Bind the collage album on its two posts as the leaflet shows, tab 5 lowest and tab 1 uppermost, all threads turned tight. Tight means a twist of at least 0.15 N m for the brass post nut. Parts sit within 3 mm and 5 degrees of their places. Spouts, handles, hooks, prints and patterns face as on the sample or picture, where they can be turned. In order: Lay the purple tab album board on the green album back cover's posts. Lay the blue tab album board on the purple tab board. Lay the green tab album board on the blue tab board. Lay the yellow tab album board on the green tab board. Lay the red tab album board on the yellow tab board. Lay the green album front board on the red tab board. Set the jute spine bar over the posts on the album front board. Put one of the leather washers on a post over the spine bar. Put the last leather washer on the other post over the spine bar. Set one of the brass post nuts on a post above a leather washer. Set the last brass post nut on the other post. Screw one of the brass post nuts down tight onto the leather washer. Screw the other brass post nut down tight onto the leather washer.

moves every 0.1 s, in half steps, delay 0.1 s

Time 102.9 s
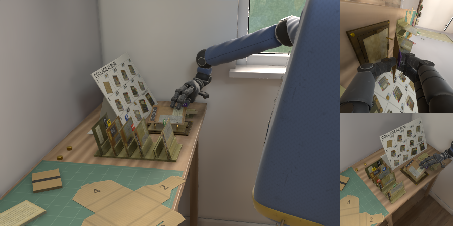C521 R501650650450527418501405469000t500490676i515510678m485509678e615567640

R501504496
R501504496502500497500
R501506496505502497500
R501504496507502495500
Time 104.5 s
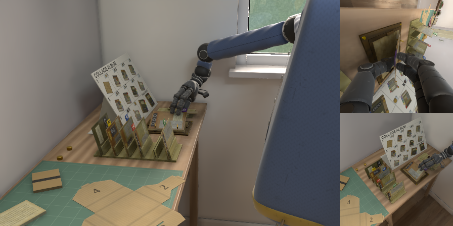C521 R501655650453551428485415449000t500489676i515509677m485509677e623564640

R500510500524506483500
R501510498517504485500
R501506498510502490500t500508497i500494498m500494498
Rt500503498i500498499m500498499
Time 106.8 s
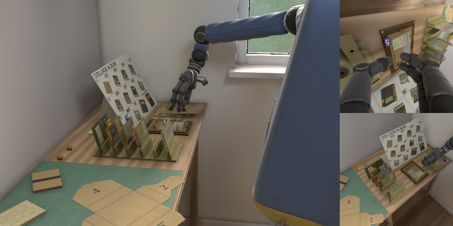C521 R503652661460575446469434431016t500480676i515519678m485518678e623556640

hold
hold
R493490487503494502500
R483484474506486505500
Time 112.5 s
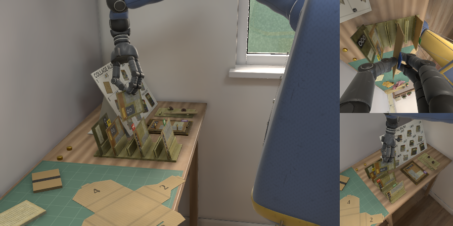C521 R459613598513584447587465466000t500491675i515511677m485509678e553505621

R591528552470540484500
R585528554470540484500e581550539
R582532557471540482500e569546529
R570532560471542482500e561560526
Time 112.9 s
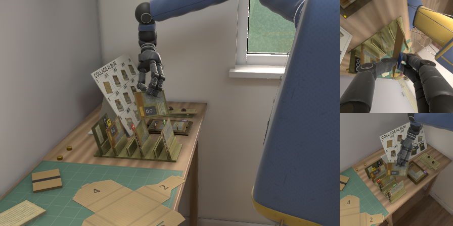C521 R477619611504569427569446452000t500491675i515511677m485509678e574518632

R562540564470542484500
R550542565470542484500
R542542564471542482500
R532544566471540482500e528568512
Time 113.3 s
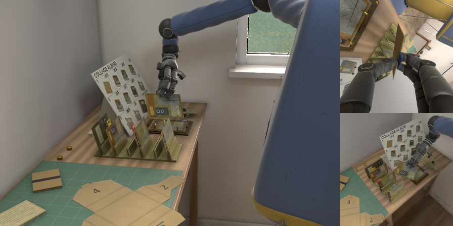C521 R489628626486551415543426448000t500491675i515511677m485509678e590533638

R525546565470540484500e527570508
R519544563471540485500e535578507
R517544562474540484500e546584503
R515540555476536486500e542582498
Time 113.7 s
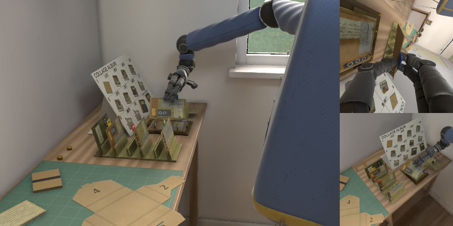C521 R494638641466535413518411457000t500491675i515511677m485509678e599548640

R511532547479532488500
R508524532486524492500
R503518515492514497500
R499514504
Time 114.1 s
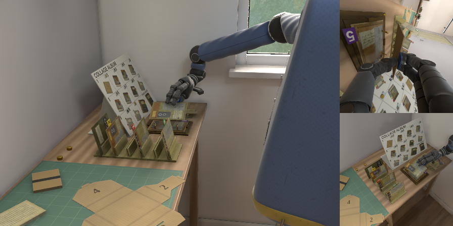C521 R496645651451527417502405468000t500491675i515511677m485509678e608563640

R500514497500502500500
R501508496
hold
hold
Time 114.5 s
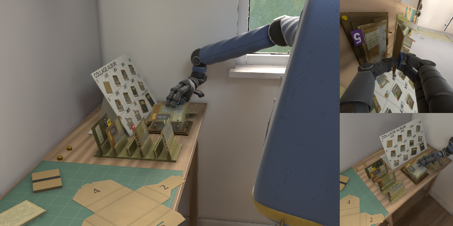C521 R496648651450526417502405469000t500491675i515511677m485509678e608566640

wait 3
R499496494
hold
hold
R498502496500500503500
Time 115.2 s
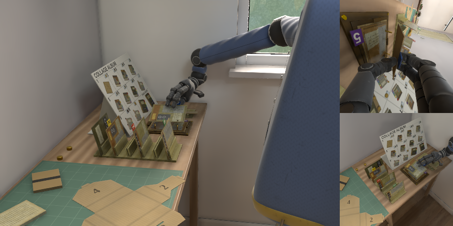C521 R495648651450526417502405469000t500491675i515511677m485509678e609566640

R497510498502498504500t500508497i500491497m500490496
R497512498500498503500
R497508498
R499506494
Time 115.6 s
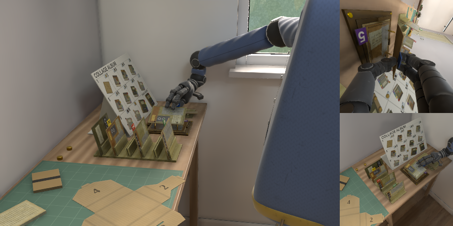C521 R495650652450525417504405469000t500490676i515511678m485509678e606567640

R501504496502500501500
R501506496504500498500
R501506496507502495500
R501504496507502495500
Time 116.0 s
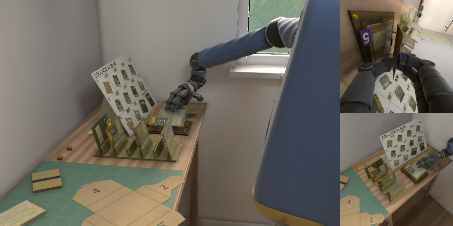C521 R495653652451527417503406467000t500490676i515511678m485509678e606568640

R501504496507502495500
R499500494505502497500
hold
hold
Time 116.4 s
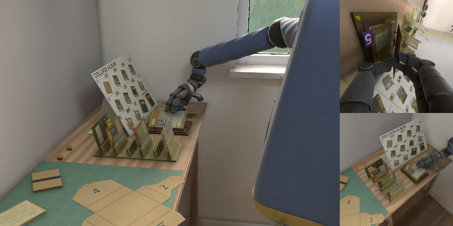C521 R495654651450532419500407463000t500490676i515511678m485509678e608568640

hold
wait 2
R504496498
hold
hold
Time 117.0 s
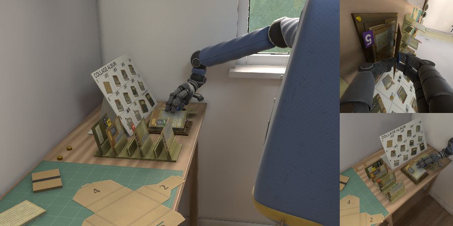C521 R495654652450532419500407463000t500490676i515511678m485509678e609568640

hold
R500498497505502497500
R500500497511502493500
R502500494517504491500
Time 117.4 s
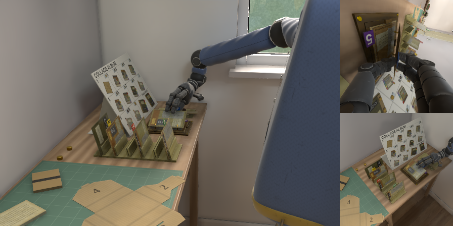C521 R495654652450535421498408461000t500490676i515511678m485509678e609568640

R501500496524506486500
R502504497526506483500
R500504497529506482500
R500506497528508481500
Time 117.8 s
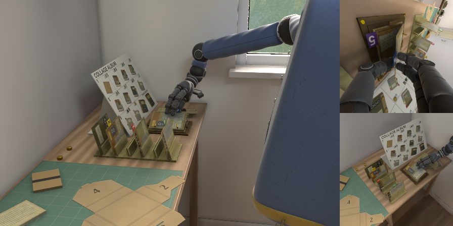C521 R495656652452553430487417446000t500489676i515510677m485509678e617565640

R501506498524508483500
R501504498519504489500
R501502498513502493500t500509496i500495498m500493497
R501502498507502495500t500503498i500498499m500498499
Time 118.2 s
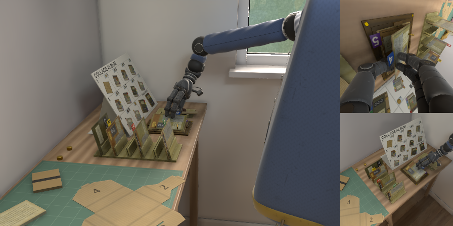C521 R495658652456568442477428434000t500488677i515511677m485509678e622562640

R500500500t500500499i500499500m500501500
R502500501t500499500i500501500m500501500
R502498501t500498499i500503500m500503500
R502494507505502497500t500497500i500504500m500503500
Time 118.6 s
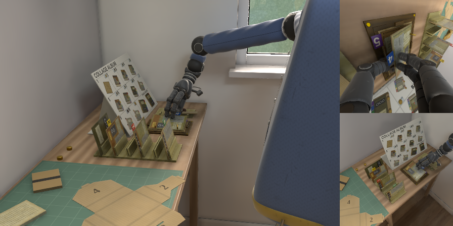C521 R495659653456569443475429434005t500485678i515513678m485512678e622562640

R504492511509502495500t500494499i500507500m500507499
R504490514511500496500t500494499i500507500m500507499
R505488517508500496500t500497499i500503500m500505500
R505476522i500500501m500502501
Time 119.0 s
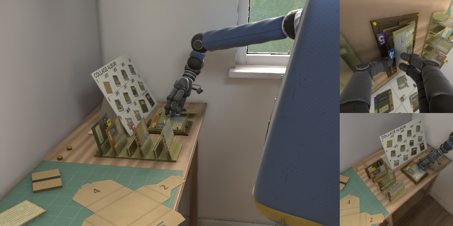C521 R496658656458574447473434430018t500479677i515520678m485518678e622560640

R506464525t500501500i500498500
R505464522m500499500
R503474515i500499500
R502484507
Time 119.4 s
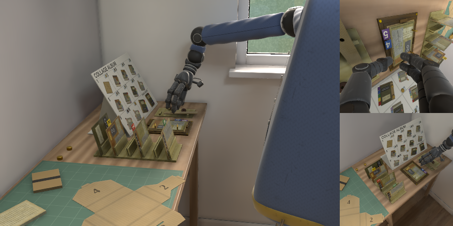C521 R497652662458574448472435429017t500480676i515519678m485519678e620558640

hold
hold
hold
R498494486503494502500
R497488472506486505500
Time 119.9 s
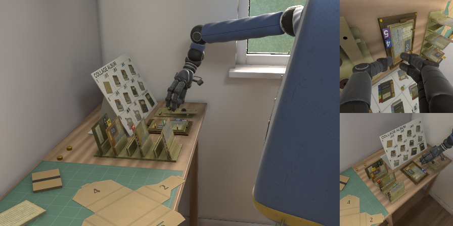C521 R497651662458574448472435429017t500480676i515519678m485519678e620557640

R494482457509474507500
R492478443514464511500
R489476433516458512500
R492476427516456512500
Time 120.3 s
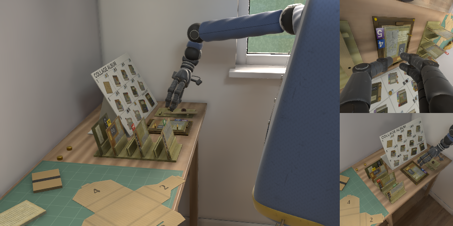C521 R496648654463576446490439421017t500480676i515519678m485519678e619555640

R490474426516454512500
R490474426516454512500e472478500
R487472426516454512500e470474502
R490474426516454512500e472476503
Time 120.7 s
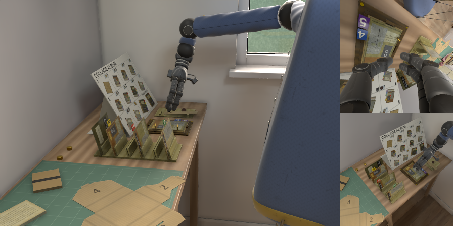C521 R494644638474580445524450417017t500480676i515519678m485519678e616550641

R490474426516454512500
R488472424516456512500
R488476424516456512500
R490474426516454515500e471476498
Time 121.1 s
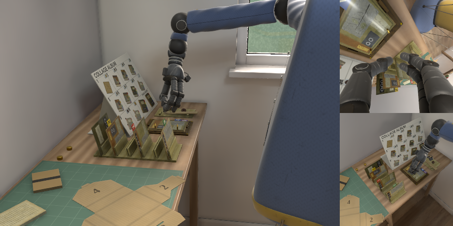C521 R492639622484584449556465425017t500480676i515519678m485519678e612545641

R490474426516454515500e470458496
R491472424516454512500e467454497
R491472424516456512500e465468495
R490474426516456512500e467472497
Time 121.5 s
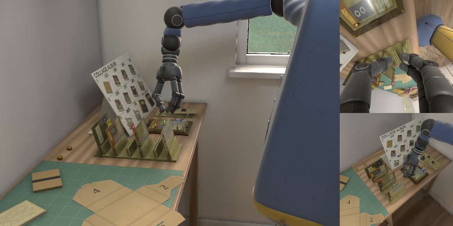C521 R490634606492589455583481447017t500480676i515519678m485519678e606537640

R491476431516458512500
R493478438513462510500
R494484452509472507500
R496490469506484505500
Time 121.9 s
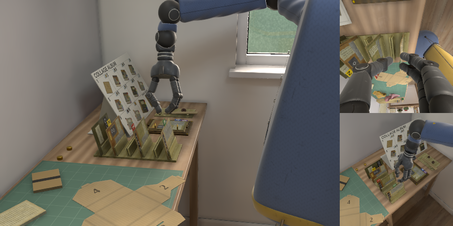C521 R489629592496593464596494474017t500480676i515519678m485519678e599531639

R500494484502492504500
hold
R502496497498500499500
hold
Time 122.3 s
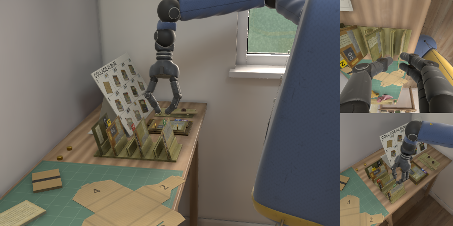C521 R488628588496594466598498482017t500480676i515519678m485519678e597530639

hold
R502510497
R507524495502500501500
R509536495
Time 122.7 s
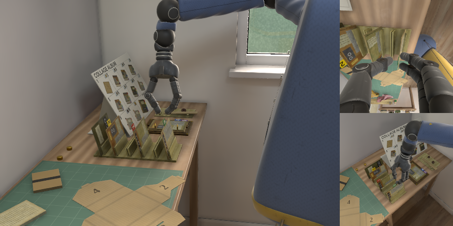C521 R488629588497594466598497482017t500480676i515519678m485519678e597530639

R511540496
R509536495e508518503
R509530495e506514502
R507520495e506510502
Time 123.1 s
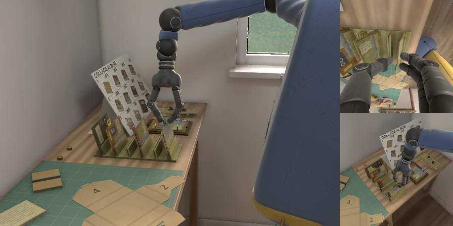C521 R490638587496594466598497482017t500480676i515519678m485519678e598534639

R505514497t500504500i500496500m500496500
R502506497i500495500m500495500
R501500498t500504500i500495500m500495500
R501500498t500504500i500495500m500495500
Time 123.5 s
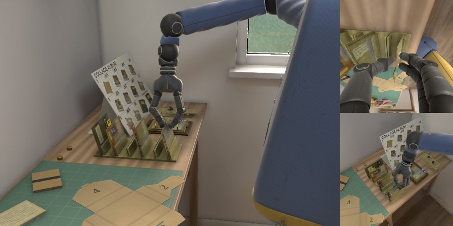C521 R491642587496594466598497482012t500482676i515516678m485516678e598535640

Rt500504500i500495500m500495500
Rt500504500i500495500m500495500
Rt500504500i500499500m500495500
Rt500502500m500496500
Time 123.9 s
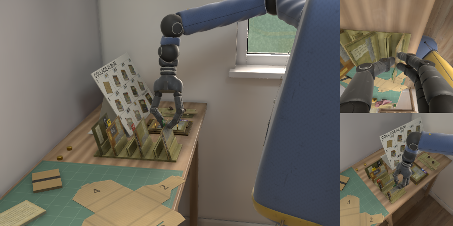C521 R492642587496594466598497482002t500487676i515512679m485511678e598536640

Rt500503499i500495498m500497499
Rt500507496i500491496m500494496
Rt500511494i500488495m500492495
R500498497t500510495i500489496m500492496
Rt500510496
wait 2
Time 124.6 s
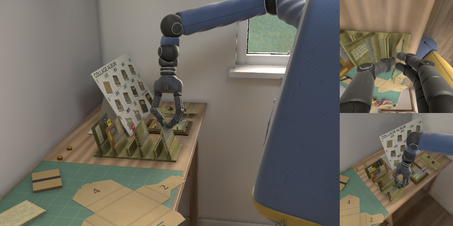C521 R492642587496594466598497482000t500489676i515511678m485508677e598536640

R494480498498500496500
R488460498497500490500
R480434499498500483500
R477414500496500479500e431450484
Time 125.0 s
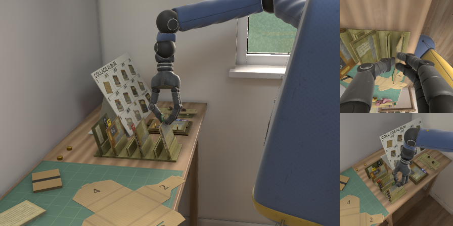C521 R490637587501594465598492482000t500489676i515510678m485508677e595534639

R473400499496500482500e437438480
R476398504496502486500e449442480
R487420523490512484500e468446482
R498450542479524481500e486452486
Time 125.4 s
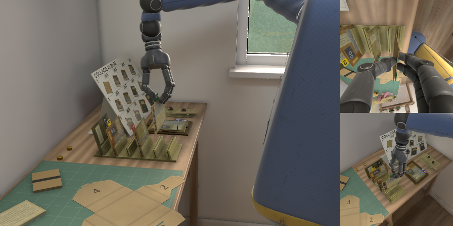C521 R485616589512592462596479480000t500490676i515509678m485509678e583521635

R508486557474534482500e498474493
R516514566471540482500e510494500
R523528567471542482500e515506504
R523528564472542483500e514524508
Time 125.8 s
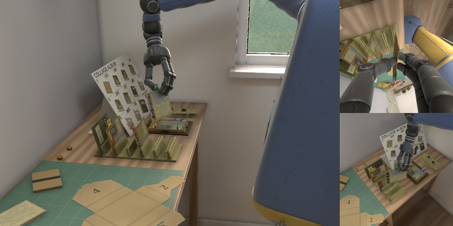C521 R487615602512580441583460462000t500490676i515509678m485509678e583515634

R523528564472540483500e513542513
R523532564471540482500e513542513
R523534564471542482500e511546512
R524536563472542483500e516562512
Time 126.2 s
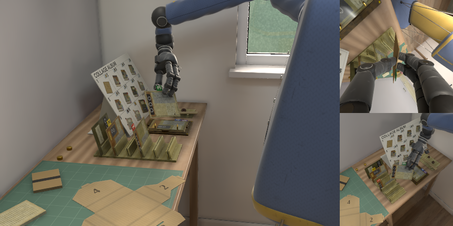C521 R491622617500563423562439450000t500490676i515509678m485509678e588521636

R526540561472542483500e518574512
R524542560471542485500e527574511
R522544559471542485500e532574508
R524546560472542483500e536582506
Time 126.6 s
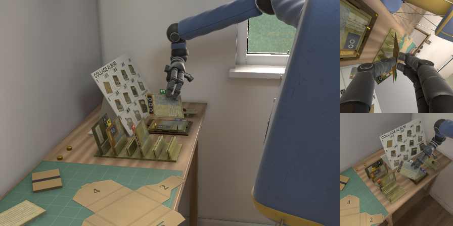C521 R496631631481546413537421450000t500490676i515509678m485509678e594535639

R524544557472540483500e543580506
R522542553474538484500e550580504
R520536546477534487500e548580497
R517530539480532489500e548580497
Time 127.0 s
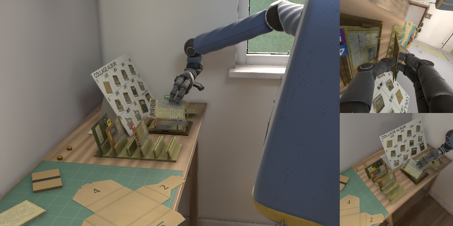C521 R500641644461532414512409461000t500490676i515509678m485509678e605552641

R512524527485524493500e534562496
R509518515491514495500e511538496
R502516504
R500514497500504500500
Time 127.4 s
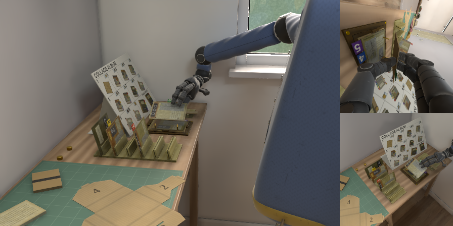C521 R502646651451526417502405469000t500490676i515509678m485509678e614564640

R498506496
hold
R499496494
hold
hold
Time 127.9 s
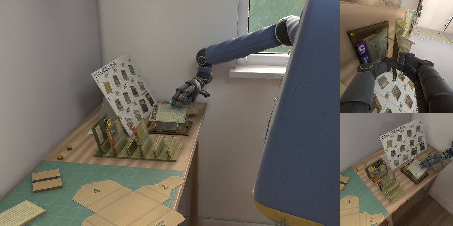C521 R502648651450526418502405469000t500490676i515509678m485509678e615566640

hold
hold
R501496493
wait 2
R499502494500498497500
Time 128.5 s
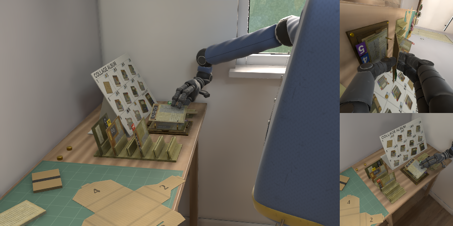C521 R502648650450526418502405469000t500490676i515509678m485509678e615566640

R498508493
R495508493
R501508496
R501504496
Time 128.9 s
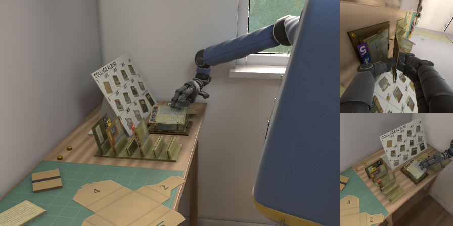C521 R501650650451527417501405469000t500490676i515509678m485509678e613566640

R501504496501500498500
R501506496504502495500
R501506496507502495500
R501504496507502495500
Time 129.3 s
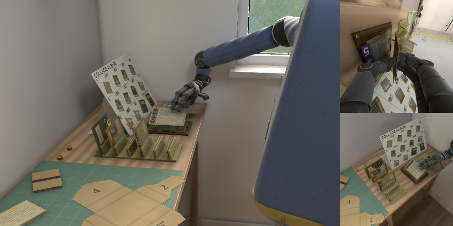C521 R501652650451529418499405468000t500490676i515509678m485509678e613567640

R501502496507502495500
hold
hold
hold
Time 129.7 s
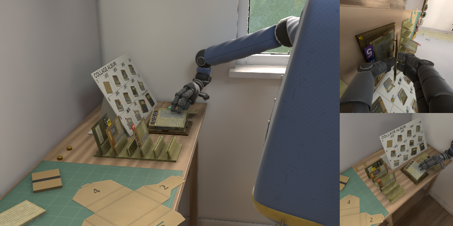C521 R501653650451533419496407464000t500489676i515509678m485509678e615567640

R499498494505502497500
R499498494511502493500
R501500496517502491500
R500500497523504487500
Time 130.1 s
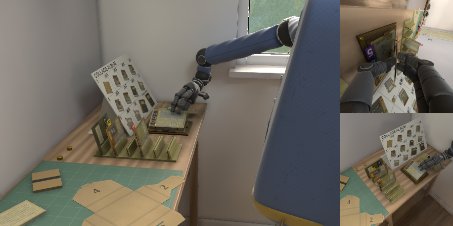C521 R501654650451538421493408461000t500489676i515509678m485509678e617567640

R501502496526504483500
R500504497529504482500
R500506497528506481500
R500506497524506483500
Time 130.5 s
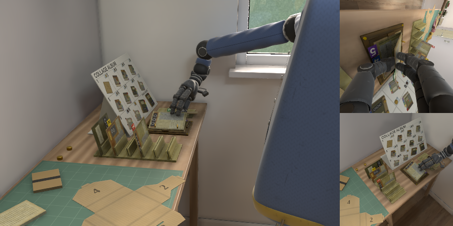C521 R501656650455557431482419444000t500489676i515509678m485509678e624563639

R501504498518504486500
R501504498512502492500t500509496i500494497m500494497
Rt500504498i500498499m500498499
R500498500t500500499i500501500m500501500
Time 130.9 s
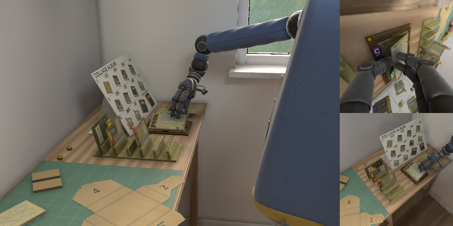C521 R501658650459570441473429435000t500487677i515509678m485509677e626561639

Rt500499499i500502500m500502500
R502496501503500500500t500498499i500503500m500503500
R502494507505500497500t500497499i500504500m500504500
R503494512508500496500t500494500i500508500m500508500
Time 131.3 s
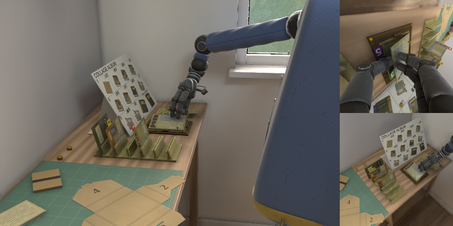C521 R501658651459570442473430434005t500484677i515512678m485511678e626561639

R503492515508502496500i500506500m500506500
R505488517507502495500t500497500i500504500
R507476521505500497500t500501500
R506464525t500501500
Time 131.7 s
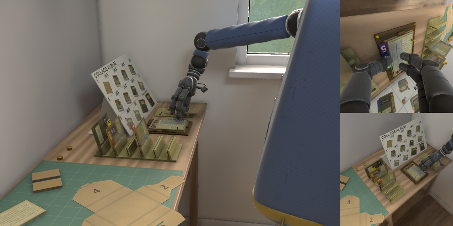C521 R502657655461574446470434431017t500479677i515519678m485518678e625559640

R505464522
R504472514
R503484505
R500494500
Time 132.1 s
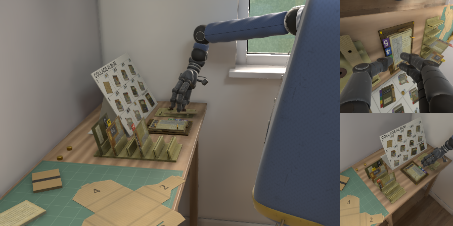C521 R503651660461575447470435430016t500480677i515519678m485518678e624556640

R500498497
hold
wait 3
R501496498
hold
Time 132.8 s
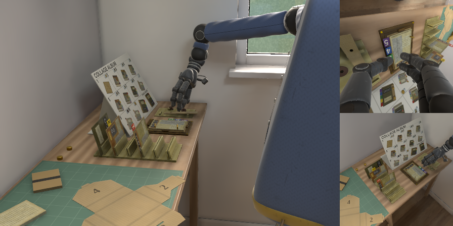C521 R503650661461575447470435430016t500480677i515519678m485518678e623556640

hold
hold
R497492485503492502500
R491486470506484505500
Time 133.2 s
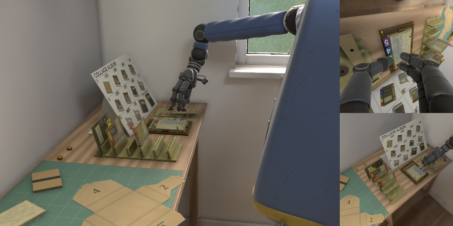C521 R503650661461575447470435430016t500480677i515519678m485518678e623556640

R482478452511474509500e482482501
R474470439513464513500
R469466430514456514500
R464468426516454515500
